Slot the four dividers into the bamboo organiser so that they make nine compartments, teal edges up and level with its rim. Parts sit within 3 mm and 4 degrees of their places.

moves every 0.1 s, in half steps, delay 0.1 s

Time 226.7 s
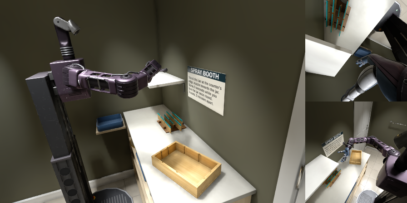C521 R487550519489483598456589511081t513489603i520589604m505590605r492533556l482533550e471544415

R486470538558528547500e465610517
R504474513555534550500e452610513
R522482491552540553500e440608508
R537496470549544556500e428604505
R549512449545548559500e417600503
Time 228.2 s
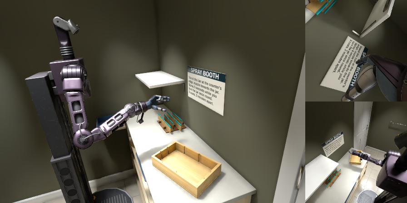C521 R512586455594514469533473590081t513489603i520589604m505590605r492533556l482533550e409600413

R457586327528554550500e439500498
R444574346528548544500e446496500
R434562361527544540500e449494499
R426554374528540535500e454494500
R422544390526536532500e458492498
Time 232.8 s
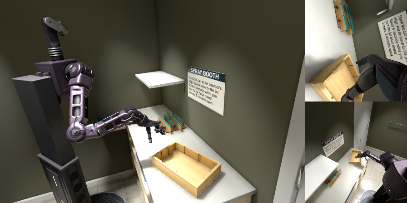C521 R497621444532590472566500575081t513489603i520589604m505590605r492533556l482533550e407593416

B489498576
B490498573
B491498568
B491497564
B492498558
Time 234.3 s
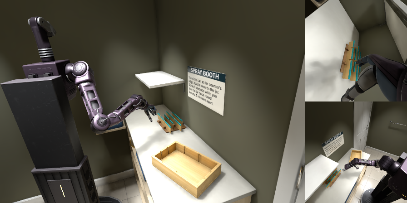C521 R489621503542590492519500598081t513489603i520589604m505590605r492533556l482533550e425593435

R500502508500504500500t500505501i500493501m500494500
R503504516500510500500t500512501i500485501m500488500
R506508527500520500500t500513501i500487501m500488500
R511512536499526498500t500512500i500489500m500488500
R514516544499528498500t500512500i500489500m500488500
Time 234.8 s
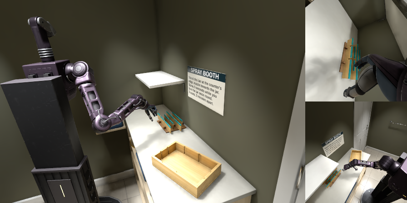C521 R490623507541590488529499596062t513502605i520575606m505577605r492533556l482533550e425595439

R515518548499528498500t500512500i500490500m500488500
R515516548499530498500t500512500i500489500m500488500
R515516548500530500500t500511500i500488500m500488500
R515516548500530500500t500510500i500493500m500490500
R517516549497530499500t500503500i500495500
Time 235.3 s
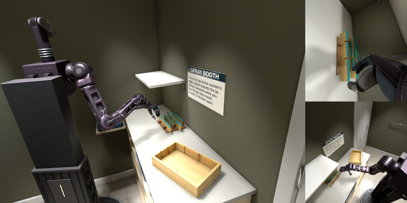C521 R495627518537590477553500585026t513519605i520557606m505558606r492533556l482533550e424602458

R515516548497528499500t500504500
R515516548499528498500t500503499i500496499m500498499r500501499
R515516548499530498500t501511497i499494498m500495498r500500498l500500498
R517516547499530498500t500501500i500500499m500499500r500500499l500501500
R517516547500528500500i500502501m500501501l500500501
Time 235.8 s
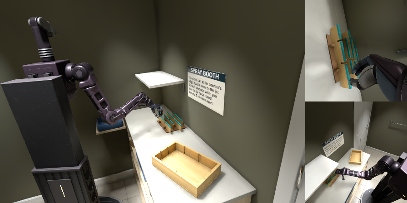C521 R499632530530590467574500568010t513528603i519550604m505551604r492534555l482533549e423604479

R516516545500528500500r500500501l500500501
R516516545499530498500
R516516545499530498500
R515514543499528498500
R514514540500526500500
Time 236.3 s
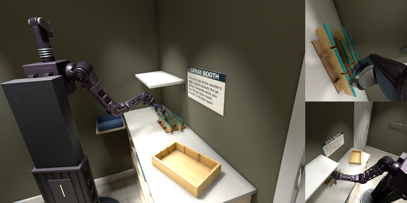C521 R504636541521589460589500546016t513525604i520553606m505553605r492533556l482533550e426599498

R509510529500520500500
R505506515500514500500
R500506506
R499506503502504499500
R498506501
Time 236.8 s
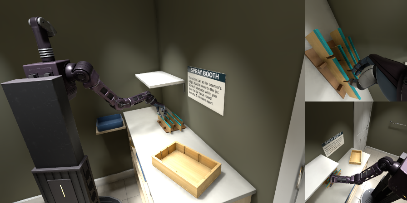C521 R506639547515589457594500534016t513525605i520553606m505553605r492533556l482533550e430592508

R497504499
R497502499
hold
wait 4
R499498496
hold
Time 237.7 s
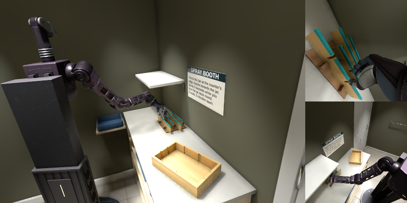C521 R506640547515590458594500533016t513525605i520553606m505553605r492533556l482533550e430592509

hold
hold
R503514495
R506528494499500498500
R505538494
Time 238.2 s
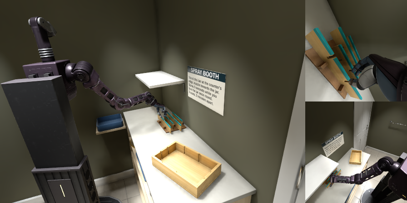C521 R506641546515590458594500533016t513525605i520553606m505553605r492533556l482533550e431592508

R499538498t500505500i500493500m500495500
R497530499
R497520499t500505500i500493499m500494500
R497510499t500505500i500493499m500494500
R498504501t500505500i500498500m500494500
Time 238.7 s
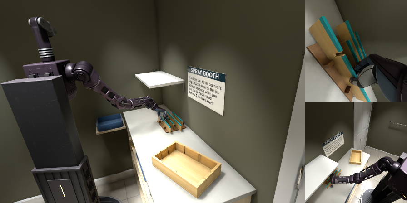C521 R507650546515589458594500533006t513529605i520547606m505548606r492533556l482533550e433590509

R497502499t500503499i499498499m500499499
Rt501509497i499495498m500497498r500501499l500500499
Rt502514494i498493497m499495496r500500497l501500498
Rt502515494i498492496m499493496
Rr500500498l501500498
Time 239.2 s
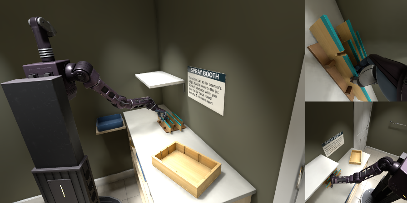C521 R507651546515589458594499533002t513531604i520546606m505546605r492534554l482533549e434590509

R498486501r500500498l500500498
R497466499r500500498l500500498
R497438499r500500498l500500498
R497414499
R499412490m500494497r500500498l500501498
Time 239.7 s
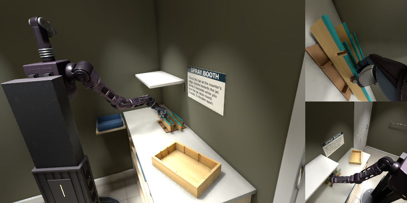C521 R507644546515589458594500533002t512532604i520546605m505546605r492533551l482533546e432592508

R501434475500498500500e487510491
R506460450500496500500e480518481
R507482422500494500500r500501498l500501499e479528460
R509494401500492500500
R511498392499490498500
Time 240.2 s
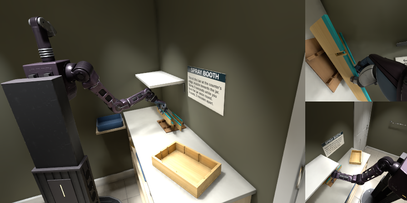C521 R508630537516590459593499536002t512532604i520546605m505546605r492534549l482534544e427596503

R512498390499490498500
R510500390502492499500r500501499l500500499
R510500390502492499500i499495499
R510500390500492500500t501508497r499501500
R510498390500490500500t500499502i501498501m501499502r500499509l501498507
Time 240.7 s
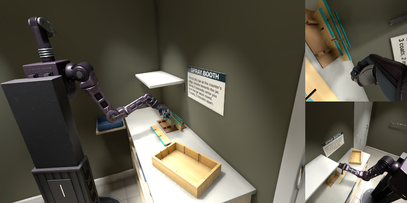C521 R511630509520590461590498544000t513537602i519543604m505542603r492535547l482535543e425603482

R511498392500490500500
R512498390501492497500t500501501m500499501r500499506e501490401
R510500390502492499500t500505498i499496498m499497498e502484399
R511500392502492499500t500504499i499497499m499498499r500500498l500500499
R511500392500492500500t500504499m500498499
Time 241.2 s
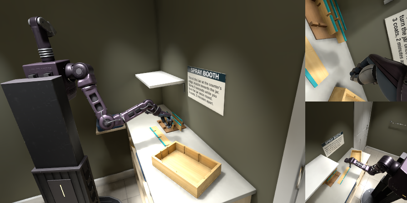C521 R515630480524590464586497551000t513535605i520542605m505542605r492534555l482533550e424602457

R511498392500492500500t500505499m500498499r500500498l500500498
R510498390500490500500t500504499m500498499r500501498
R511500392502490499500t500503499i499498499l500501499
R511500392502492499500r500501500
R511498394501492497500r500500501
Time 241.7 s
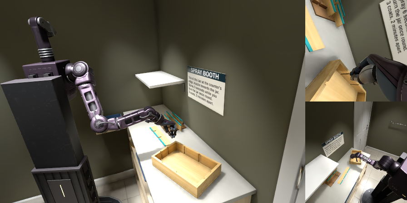C521 R518630452527590467581497558000t513536605i520542606m505542605r492534552l482533547e424594436

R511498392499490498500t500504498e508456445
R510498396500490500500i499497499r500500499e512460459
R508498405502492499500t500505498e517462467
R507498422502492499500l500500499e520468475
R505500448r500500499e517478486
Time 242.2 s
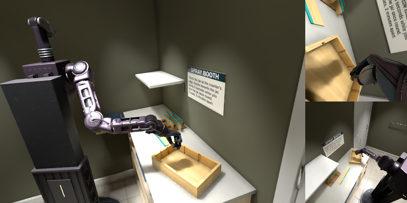C521 R522630424530591470576496564000t513536604i520542605m505542605r492535552l482534547e426583422

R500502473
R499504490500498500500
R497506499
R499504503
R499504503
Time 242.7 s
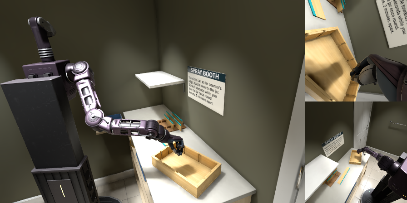C521 R523631416531591472574495567000t513536604i520542605m505542605r492535551l482534546e428580420

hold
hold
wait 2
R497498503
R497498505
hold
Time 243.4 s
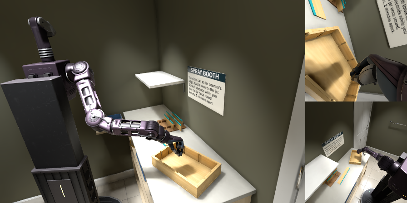C521 R523632416531591472574496567000t513536604i520542605m505542605r492535551l482534546e429580421

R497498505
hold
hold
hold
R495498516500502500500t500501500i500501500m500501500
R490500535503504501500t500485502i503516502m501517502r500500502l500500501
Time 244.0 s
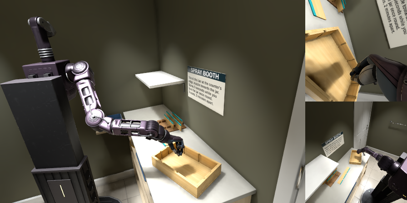C521 R523632417531591472574495567000t513536604i520542605m505542605r492535551l482534546e428580421

R482502562506506505500t500469502i502531502m501528502r500499504
R475504587507508508500t500465500i500530500m500529500l500500501
R473504603509508510500i499523498m499523498l500500501
R473504609511510509500i498511498l501499503e488540541
R470506608511510509500e488542550
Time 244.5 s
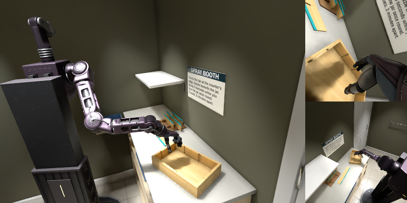C521 R518633434525594475578496562060t513502606i521575607m505574606r492534555l482534548e424585424

R471506609509510510500i499502499l500500501e492542555
R471506609511510509500e494538556
R472506607511510509500e497536557
R472506607511508509500e496532562
R470506608511508509500
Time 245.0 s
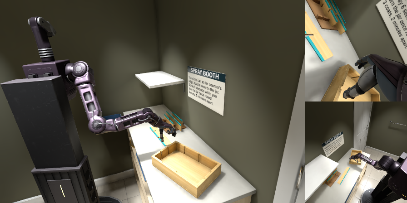C521 R511635461515597482584497554070t513498605i520581605m505580605r492534555l482533550e421596438

R471506609511510509500
R472504607511510507500
R471504609511510507500
R470506608513510507500
R470508608513510507500
